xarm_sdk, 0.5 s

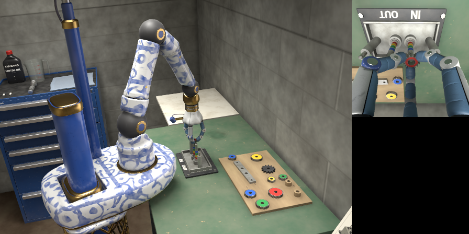R 377 89 119, 1 0 -100, 74 67 1, 19, tips 0 -16 146, 16 9 146, -16 9 146. Base. Camera -353 -1115 891, 43 80 -42, 86 -50 -7
arm.set_servo_cartesian([376.8, 89.5, 118.8, 179.5, 0.1, 132.4])
arm.set_gripper_position(113)
arm.move_thumb(0.0, -15.7, 145.7)
arm.move_index(16.2, 9.3, 146.0)
arm.move_middle(-15.6, 9.2, 146.1)
base.move(0.0, 0.0, 0.0)

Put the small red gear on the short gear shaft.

arm.set_servo_cartesian([375.9, 88.6, 88.2, 179.6, 0.1, 132.3])
arm.set_gripper_position(27)
arm.move_thumb(0.0, -2.5, 139.2)
arm.move_index(-3.6, -0.3, 135.0)
arm.move_middle(4.1, -0.4, 135.1)
base.move(-0.1, 0.0, 0.0)
